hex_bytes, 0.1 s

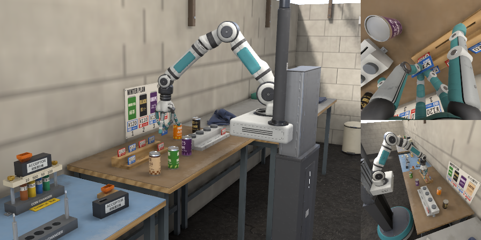R -81 510 2138, -3 100 3, -87 -4 49, 2, tips 0 -8 146, 97 -31 142, 6 7 148, -6 7 147, -95 -31 143. Base. Camera 656, 0 21 98, 100 0 0

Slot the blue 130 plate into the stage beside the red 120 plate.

6C37847A77E37F3817FFF800800800800800800800800800800800800800800800800800800
